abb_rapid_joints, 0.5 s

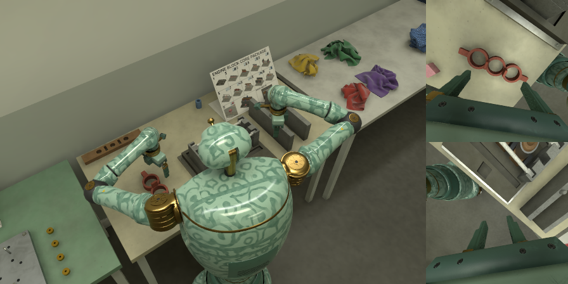R joints 105 75 -81 129 149 -129 33, 349 -327 1108, 0 -2 -100, 93 -36 1, 42. L joints 74 48 -68 116 124 -126 50, 425 211 995, 0 0 -100, -86 -51 0, 110. Torso joints 349. Base. Camera -533 228 2221, 63 -19 -76, -33 -94 -4
T_ROB_R: MoveAbsJ [105.4,75.4,-81.3,129.0,148.5,-129.0,32.7], vmax, fine, tool0;
T_ROB_R: g_MoveTo 41.9;
T_ROB_L: MoveAbsJ [74.5,47.8,-68.1,116.2,123.6,-126.2,49.7], vmax, fine, tool0;
T_ROB_L: g_MoveTo 109.6;
Set_torso [349.4];
Set_base [0.0,0.0,0.0];

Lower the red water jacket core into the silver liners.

T_ROB_R: MoveAbsJ [105.5,75.4,-81.3,129.0,148.7,-129.1,32.8], vmax, fine, tool0;
T_ROB_L: MoveAbsJ [57.5,49.8,-63.3,115.7,105.9,-117.9,28.4], vmax, fine, tool0;
T_ROB_L: g_MoveTo 110.0;
Set_base [-0.1,0.0,0.0];
